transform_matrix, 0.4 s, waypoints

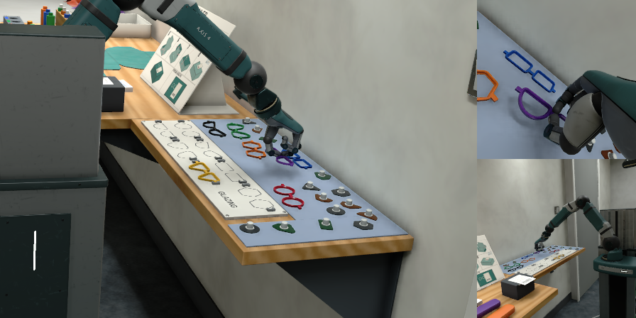R 89 -613 31, 3 -1 -100, -2 -100 1, 0, tips 18 35 106, 19 52 107, 6 44 63. Base. Camera -1550 187 653, 87 -36 -33, -35 -93 11
matrix: 0.999 -0.021 0.031 0.089 -0.021 -1.000 -0.006 -0.613 0.031 0.006 -0.999 0.031; gripper: 0.000; thumb: 0.018 0.035 0.106; index: 0.019 0.052 0.107; middle: 0.006 0.044 0.063
base: 0.000 0.000 0.000

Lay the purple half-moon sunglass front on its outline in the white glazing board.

matrix: 0.997 -0.049 0.056 0.090 -0.049 -0.999 -0.004 -0.453 0.056 0.001 -0.998 0.031; thumb: 0.020 0.052 0.095; index: 0.022 0.037 0.096; middle: 0.006 0.045 0.063
